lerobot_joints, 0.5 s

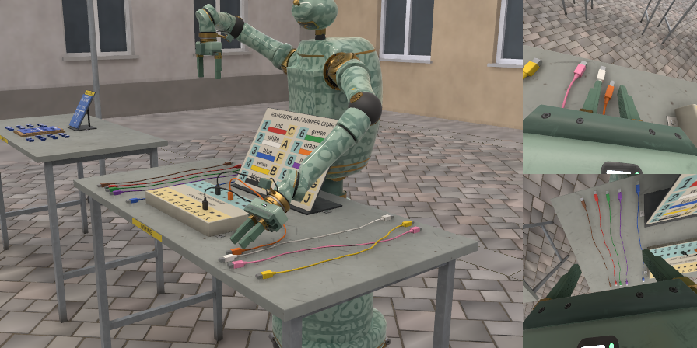R joints 132 42 -104 105 157 -115 79, 418 -187 1234, 0 0 -100, -35 94 0, 110. L joints 52 74 -87 70 -19 -15 -53, 519 639 886, 79 27 -55, 32 -95 -1, 30. Torso joints 381. Base. Camera 851 1951 1395, -28 -93 -24, -96 29 -1
{"right_j1.pos": 132.0, "right_j2.pos": 41.5, "right_j3.pos": -103.7, "right_j4.pos": 105.5, "right_j5.pos": 157.1, "right_j6.pos": -115.0, "right_j7.pos": 79.5, "right_grip.pos": 100, "left_j1.pos": 52.1, "left_j2.pos": 74.1, "left_j3.pos": -87.0, "left_j4.pos": 70.5, "left_j5.pos": -19.3, "left_j6.pos": -15.3, "left_j7.pos": -53.0, "left_grip.pos": 27, "t1.pos": 381.3, "forward.pos": 0.0, "left.pos": 0.0, "turn_left.pos": 0.0}

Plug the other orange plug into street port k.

{"right_j1.pos": 131.9, "right_j2.pos": 41.5, "right_j3.pos": -103.7, "right_j4.pos": 105.5, "right_j5.pos": 157.1, "right_j6.pos": -115.0, "right_j7.pos": 79.5, "right_grip.pos": 100, "left_j1.pos": 52.6, "left_j2.pos": 73.8, "left_j3.pos": -87.7, "left_j4.pos": 71.0, "left_j5.pos": -18.0, "left_j6.pos": -16.2, "left_j7.pos": -53.6, "left_grip.pos": 27, "t1.pos": 381.3, "forward.pos": 0.0, "left.pos": -0.1, "turn_left.pos": 0.0}
